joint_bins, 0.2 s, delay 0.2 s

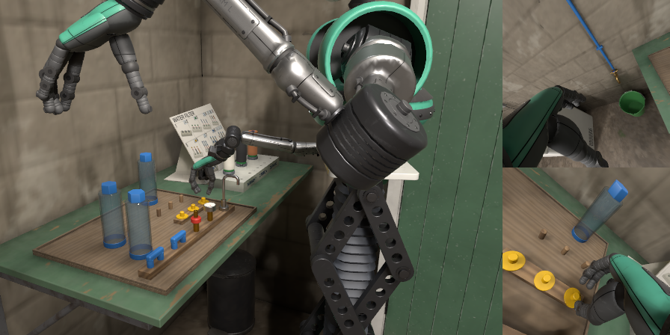R joints -9 13 -2 110 -3 -66 28, 429 -279 69, 1 0 -100, 94 -33 1, 27, tips 15 26 124, 24 68 125, 6 68 125, -10 40 66, -22 39 59. L joints 21 70 16 112 72 -96 15, 418 426 462, 0 0 -100, -100 0 0, 96, tips 15 12 123, 21 -106 124, 4 -106 125, -13 -107 122, -28 -104 102. Torso joints 433. Base. Camera 173 944 542, 7 -95 -30, -100 -8 1

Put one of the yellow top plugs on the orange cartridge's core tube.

127 127 127 121 126 136 129 54 128 131 128 128 124 128 128 123 128 128 128 128 128 128 128 128 128 128 128 128 128 128 255 128 128 128 128 128 128 128 128 128 128 128 128 128 128 128 128 128 128 128
